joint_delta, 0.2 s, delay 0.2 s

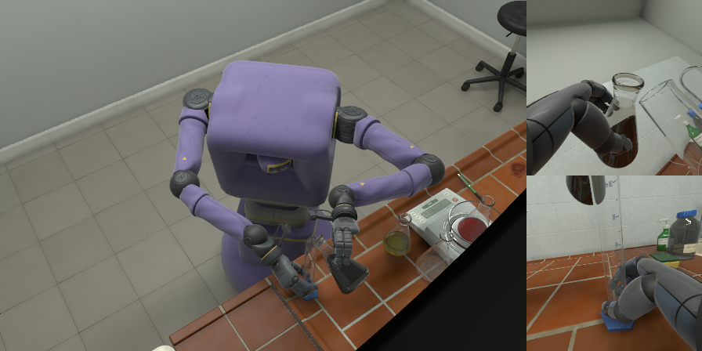R joints 94 -1 -86 65 -121 24 -103, 635 204 38, -7 77 -63, 94 26 21, 20, tips 17 23 105, 26 59 106, 7 59 106. L joints 116 53 -92 112 -1 -68 92, 683 272 260, 90 12 -41, -40 -11 -91, 48, tips 16 -5 106, 26 -69 106, 7 -69 106. Torso joints 214. Camera 1330 244 1291, -64 -15 -75, -20 98 -3

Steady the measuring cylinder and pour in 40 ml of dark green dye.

R499499499498502499499485t498508498i500493498m500497499 L503513492499479553471484t505453486i500533487m500521495
